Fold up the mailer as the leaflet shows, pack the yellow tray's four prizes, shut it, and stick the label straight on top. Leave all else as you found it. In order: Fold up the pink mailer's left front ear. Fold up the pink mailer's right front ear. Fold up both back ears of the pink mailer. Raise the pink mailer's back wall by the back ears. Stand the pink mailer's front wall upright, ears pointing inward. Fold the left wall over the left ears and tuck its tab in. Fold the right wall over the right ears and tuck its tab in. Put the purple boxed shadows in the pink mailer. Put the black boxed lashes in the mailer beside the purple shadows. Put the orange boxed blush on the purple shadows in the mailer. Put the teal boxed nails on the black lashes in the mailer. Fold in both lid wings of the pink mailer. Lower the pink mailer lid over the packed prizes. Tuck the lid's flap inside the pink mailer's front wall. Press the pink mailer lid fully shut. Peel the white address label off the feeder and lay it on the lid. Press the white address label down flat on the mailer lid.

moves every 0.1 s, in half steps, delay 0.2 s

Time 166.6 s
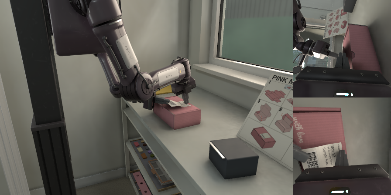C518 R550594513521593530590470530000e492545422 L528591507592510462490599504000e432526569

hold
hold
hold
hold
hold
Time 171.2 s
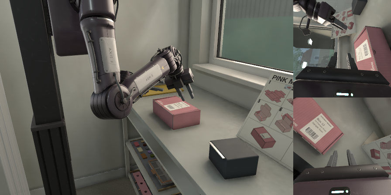C518 R546575475543588519588464468030e476546391 L521570509592510462490599504030e423513580

hold
hold
hold
hold
hold
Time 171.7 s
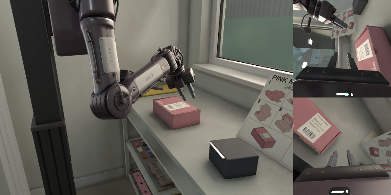C518 R546575474543588518587464466030e476546390 L521569510592510462490599504030e423512581

hold
hold
hold
hold
hold
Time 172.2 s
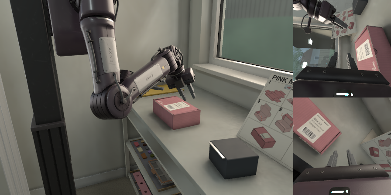C518 R546575474543588518587464466030e476546390 L521569510592510462490599504030e423512581

done
